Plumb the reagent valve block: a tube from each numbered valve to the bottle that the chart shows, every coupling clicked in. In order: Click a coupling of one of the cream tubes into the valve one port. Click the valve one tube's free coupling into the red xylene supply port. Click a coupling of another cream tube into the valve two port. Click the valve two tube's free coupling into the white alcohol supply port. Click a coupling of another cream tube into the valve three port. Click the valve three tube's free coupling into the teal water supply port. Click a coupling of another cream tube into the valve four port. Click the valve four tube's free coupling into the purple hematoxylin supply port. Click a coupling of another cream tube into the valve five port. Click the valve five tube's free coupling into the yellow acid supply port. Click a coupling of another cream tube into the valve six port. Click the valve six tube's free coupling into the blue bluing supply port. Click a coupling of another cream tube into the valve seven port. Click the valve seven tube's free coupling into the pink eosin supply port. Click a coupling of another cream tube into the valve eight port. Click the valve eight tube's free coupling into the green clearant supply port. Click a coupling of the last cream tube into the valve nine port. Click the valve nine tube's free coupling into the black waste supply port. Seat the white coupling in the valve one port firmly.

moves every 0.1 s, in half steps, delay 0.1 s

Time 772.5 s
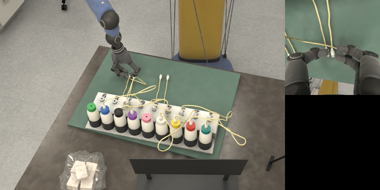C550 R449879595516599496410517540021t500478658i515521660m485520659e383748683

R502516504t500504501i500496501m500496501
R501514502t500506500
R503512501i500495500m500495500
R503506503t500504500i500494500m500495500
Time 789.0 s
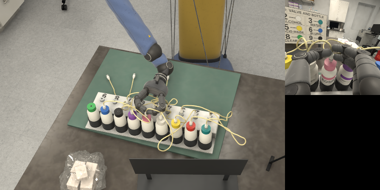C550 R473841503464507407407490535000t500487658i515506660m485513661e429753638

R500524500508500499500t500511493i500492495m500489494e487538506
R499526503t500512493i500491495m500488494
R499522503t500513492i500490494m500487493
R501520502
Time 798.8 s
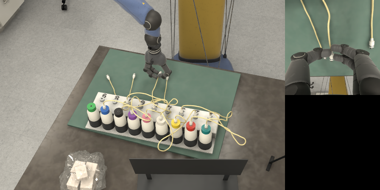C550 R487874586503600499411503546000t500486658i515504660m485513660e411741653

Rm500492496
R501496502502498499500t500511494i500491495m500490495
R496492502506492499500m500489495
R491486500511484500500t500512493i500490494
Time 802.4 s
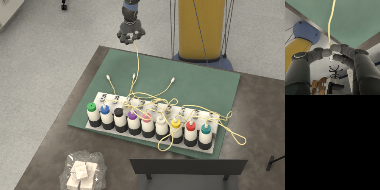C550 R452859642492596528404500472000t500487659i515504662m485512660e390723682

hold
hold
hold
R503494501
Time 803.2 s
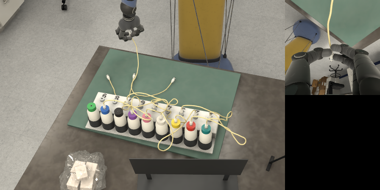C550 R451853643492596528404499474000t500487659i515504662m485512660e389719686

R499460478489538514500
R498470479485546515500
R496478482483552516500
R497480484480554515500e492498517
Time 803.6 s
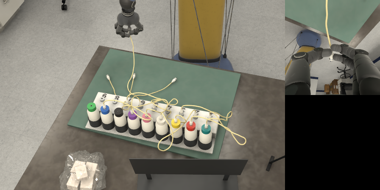C550 R450846639490597522401490500000t500487659i515504662m485512660e388717688

R500484485480554513500e490498517
R501486487479554511500e489504516
R500488485478554510500e487506516
R500488485477554508500e486506519
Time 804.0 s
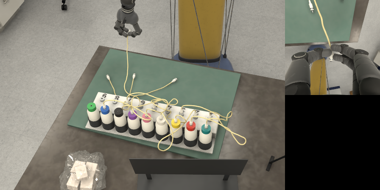C550 R449843635487598512411483542000t500487659i515504662m485512660e387716691

R500488485476554506500e486508519
R500490485476554504500e485510520
R500490485477554501500e485512520
R499490483476554500500e486512519
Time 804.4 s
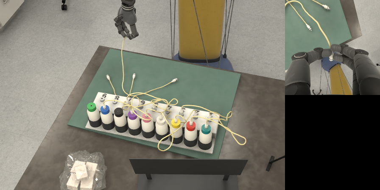C550 R448841630485599499441492580000t500487659i515504662m485512660e384717695

R498490481476554500500
R498490481475554498500
R498492481474552496500
R498492481475552493500e483514521
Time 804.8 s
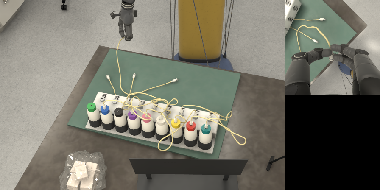C550 R448840626484598488474507596000t500487659i515504662m485512660e382719697

R498492479474552491500e485514520
R499494477474552490500e486518517
R499494477475552487500e483522521
R499494477474552485500e483522521
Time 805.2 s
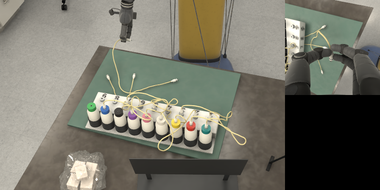C550 R446839619483595475520528594000t500487659i515504662m485512660e379722701

R497496477473552483500e485522520
R497496477473550483500
R499496477474548481500
R498496475473548479500
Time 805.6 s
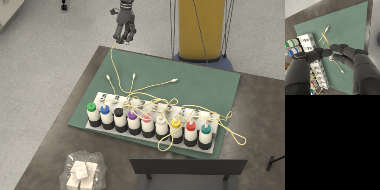C550 R445838614483592465553539575000t500487659i515503662m485512660e378724703

R496496476475548478500
R498496475474548476500e485522520
R497496473474548474500e486522519
R498496475474546474500e485528520
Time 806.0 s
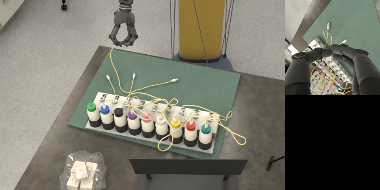C550 R444838608483587454583538541000t500487659i515503661m485512660e375729705

R498498475475544472500e485532520
R498500475474544470500e485532520
R497498473473544468500e484532522
R497500473473542468500e483534525
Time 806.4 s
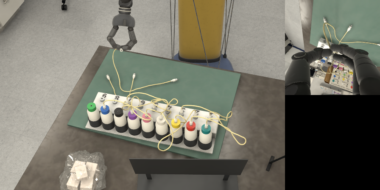C550 R443838600483580442598520498000t500487659i515503661m485512660e373734708

R497500473474540465500e484536524
R497500473474540465500e484536524
R495500474473540464500e485536522
R497500473473538464500
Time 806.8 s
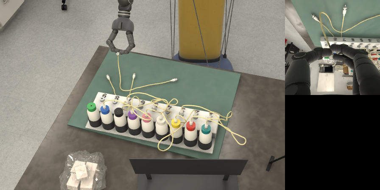C550 R442839593483572433593490466000t500487659i515503661m485512660e371740710

R497502473474536461500
R497504473474536461500
R497502473474534459500
R497502473474532459500e487536525
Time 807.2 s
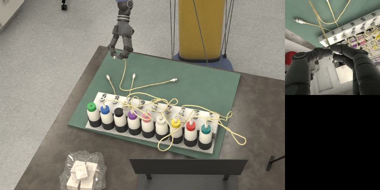C550 R441840587482565426576461448000t500487659i515503661m485512660e370745711

R496502476473532457500e488532523
R498502475473532457500
R500504474472530456500
R499504472472528456500
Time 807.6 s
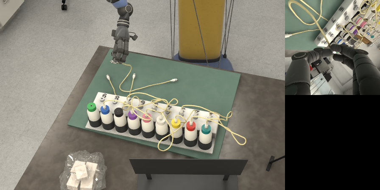C550 R440841581482556419543430442000t500487659i515503661m485512660e368752713

R495504474472526456500
R496504476473524453500e494532511
R499504477473522453500
R500504476471522454500
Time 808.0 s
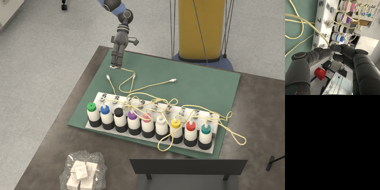C550 R438842574481546413503412453000t500487659i515503661m485512660e367759715

R499506477470522452500
R497506477470520452500e504536483
R497506477470518452500e509532481
R499504477470516452500e509538476
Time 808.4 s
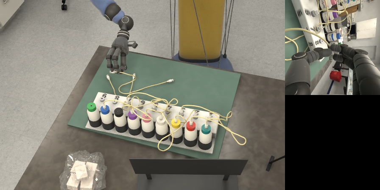C550 R437844569480535408462411474000t500487659i515503661m485512660e368766712

R499506477470516452500e514538472
R499508478470514450500
R501508478470512450500
R499508478471512449500
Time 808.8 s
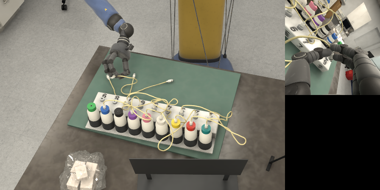C550 R437846563479523405429430498000t500487659i515503661m485512660e371774707

R499508477471510449500e520542465
R499510472470508450500e523546464
R500512470470508452500e524548465
R498514470474506455500e523544468
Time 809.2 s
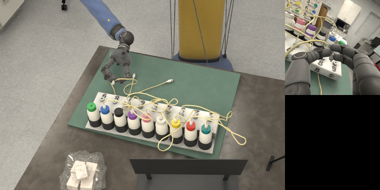C550 R436848557478512403408464516000t500487659i515503661m485512660e375783700

R497516464478504464500e524542470
R494516457484502472500e524534470
R495516459491500484500e520520472
R496510465
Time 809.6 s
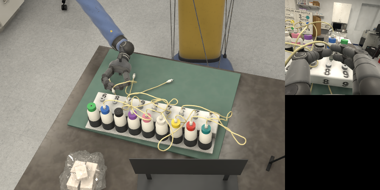C550 R434852548477503403403496522000t500487659i515503661m485512660e380791694

R500502480
hold
hold
hold
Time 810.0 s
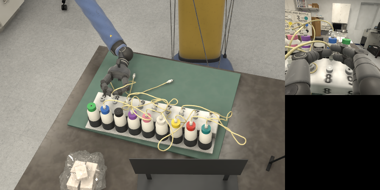C550 R433854543478502403403498522000t500487659i515502661m485512660e381792691

hold
hold
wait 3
R506512508502500499500
R510526513
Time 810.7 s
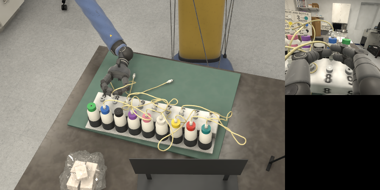C550 R433854543478503403403498522000t500487659i515502661m485512660e382793691

R508522509
R505512502
R503508497
R502508495e505500491
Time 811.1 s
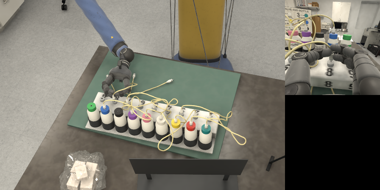C550 R434859544478504403403498522000t500487659i515502661m485512660e383796690

R502508499
R503512501502502499500
R502518499506500499500
R502524499509500500500
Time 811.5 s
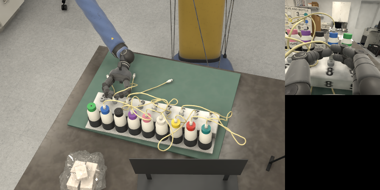C550 R434860544477504403403499523000t500487659i515503661m485512660e383795689

R501526502508500499500
R501524502
R502524504
hold
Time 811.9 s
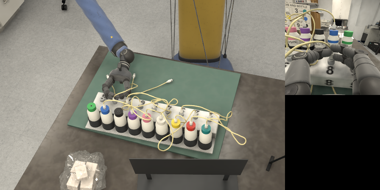C550 R434862543477508403403499523000t500487659i515503661m485512660e383795690

R502514504499500503500
R502506504
R502504504e501500497
hold
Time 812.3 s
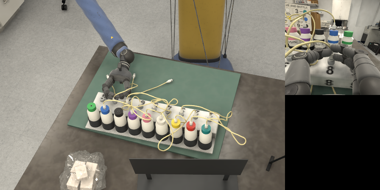C550 R434861543477507403403499523000t500487659i515503661m485512660e383795690

hold
hold
R503502503t500512492i500492493m500489494
Rt500503496i500502496m500497497
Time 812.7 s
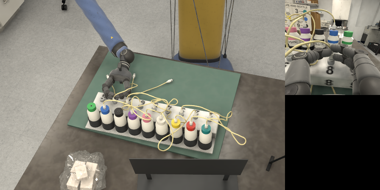C550 R434861543477507403403499523000t500487659i515503661m485512660e383794690

Rt500493500i500514498m500506499
Rt500490501i500517499m500510500
Rt500489502i500516501m500511501
Rt500491502i500509501m500506501
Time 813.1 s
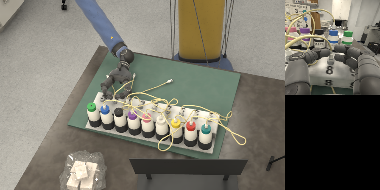C550 R434862543477507403403498523014t500481658i515516659m485518659e383794690

R503496503498500501500t500498500i500503500
R503494503
hold
R506494513t500499500i500502501m500502500
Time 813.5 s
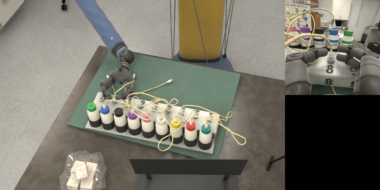C550 R434862543477507403403498523023t500476659i515522660m485522660e383795690

R509492531
R513488549m500501500e487496521
R516484563e486496523
R523478568506498513500e483490527
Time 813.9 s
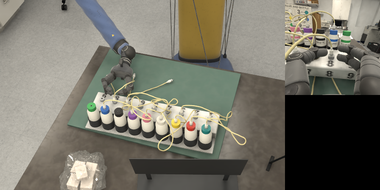C550 R436860551477507403403498523026t500475659i515523660m485523660e381795693

R532474573516496537500e480476528
R536472563526492559500e480466524
R535476546531486572500e479454522
R531480532535482576500e480446520
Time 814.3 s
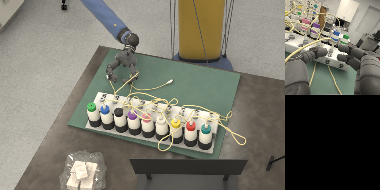C550 R442856565479514403408465515026t500475659i515523660m485523660e377790698

R529484527538480577500e481442517
R530486524537478575500e483442521
R531484521536474574500e484440522
R531484521535472570500e486440519
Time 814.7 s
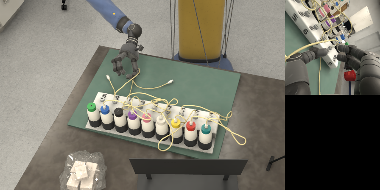C550 R449853571482530406450415483026t500475659i515524661m485523660e373775702

R530486520534470564500e487442516
R531488517533470562500e494448507
R533488516533468562500
R535490515533464562500e508446479
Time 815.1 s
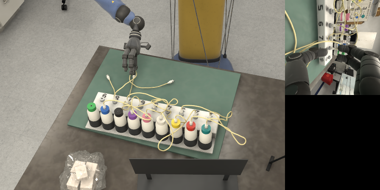C550 R455851575484541410496409459026t500475659i515524661m485523660e372766703

R538490516533460562500e516442467
R539488514534458564500e528438453
R539490514534454564500e533434440
R541492513536452563500
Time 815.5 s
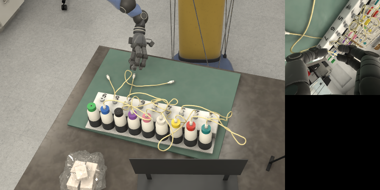C550 R462850578488554417552432448026t500475659i515524661m485523660e375755696

R542492512535450561500e544444435
R544492511533448560500e540466441
R544494511532446558500e542468442
R545496509533444555500e546454445
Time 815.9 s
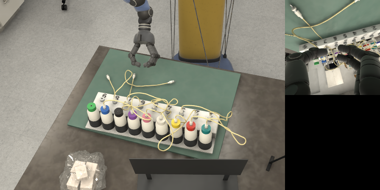C550 R471849581490569429595484472026t500475659i515524661m485523660e386741681

R545496509532440554500e548450449
R545498509530438550500e547454453
R544498507530436548500e548460455
R544498505529434546500e549462457
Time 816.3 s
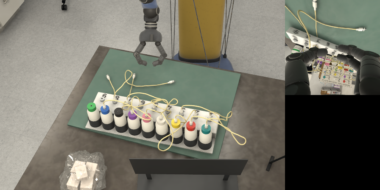C550 R480850583492581441595524520026t500475659i515524661m485523660e397731670

R540500507529432542500e542464466
R540502507528430540500e542468466
R538504507528428538500e544474466
R537502504528426534500e543478468
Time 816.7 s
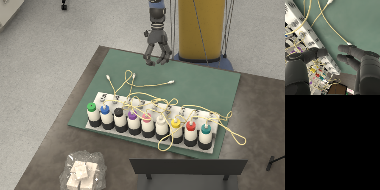C550 R488851585493589455559540570026t500475659i515524661m485523660e408722661

R535504505526424530500e537478475
R532506503525424528500e527506473
R530508504527424523500e519524474
R529512502530426518500
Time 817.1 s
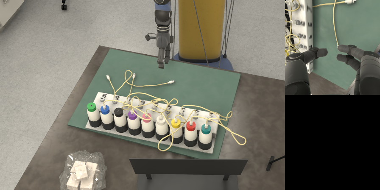C550 R494853586494595469508532595026t500475659i515524661m485523660e414720657

R530514500529432511500
R533518501529442507500
R531528502529460501500
R526538500526480495500
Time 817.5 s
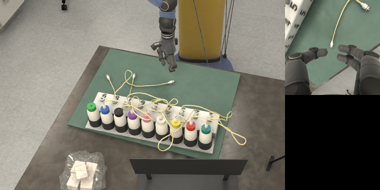C550 R501857586497599489460509591026t500475659i515524661m485523660e422722650

R515540500518492496500
R507536501e516524482
R503520503
hold
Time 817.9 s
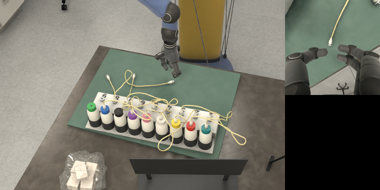C550 R503866586499600500455499589026t500475659i515524661m485523660e428727644

hold
R503496501500500500500
hold
R502500499500502500500
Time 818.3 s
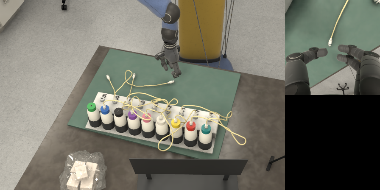C550 R503866586500600500455500589026t500475659i515524661m485523660e428727644

R496510495500506500500
R486520489500512500500
R483532486500520500500
R485538487500522500500
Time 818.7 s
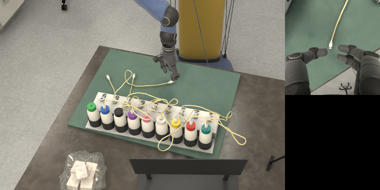C550 R501870584500600501461499592026t500475659i515524661m485523660e428730643

R490538491500516500500
R497536497497508499500
R500532500497504499500
R502526504
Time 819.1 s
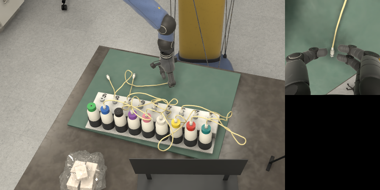C550 R499879582500600500471500596026t500475659i515524661m485523660e427737642

R502520504
R502516504t500505500i500495500m500496500e509512492
R503512501t500506500m500495500
R503506501i500494500m500495500
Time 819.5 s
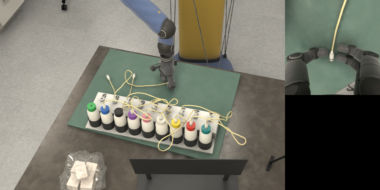C550 R499884582500600500472500596019t500479659i515521660m485521660e428740641

R501504502t500503500i500495500m500495500
Rt500503500i500495500m500495500
Ri500495500m500495500
Rt500503500i500495500m500495500
